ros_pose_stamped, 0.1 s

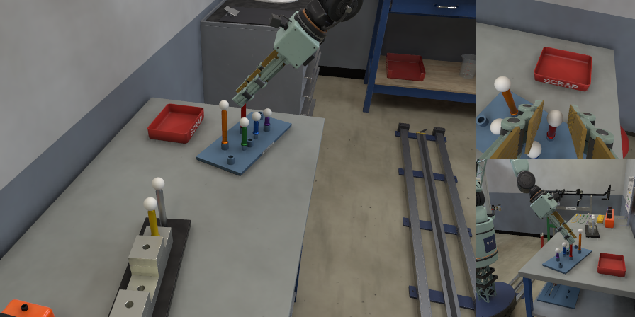R 827 -215 1018, 64 6 -77, 9 -100 0, 42. Camera 583 797 1531, 20 -79 -57, -97 -25 0
pose: {position: {x: 0.8270, y: -0.2152, z: 1.0181}, orientation: {x: -0.939, y: -0.044, z: -0.342, w: 0.017}}
gripper: {position: 0.0420}

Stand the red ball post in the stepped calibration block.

pose: {position: {x: 0.8267, y: -0.2150, z: 1.0182}, orientation: {x: -0.939, y: -0.044, z: -0.342, w: 0.017}}
gripper: {position: 0.0020}
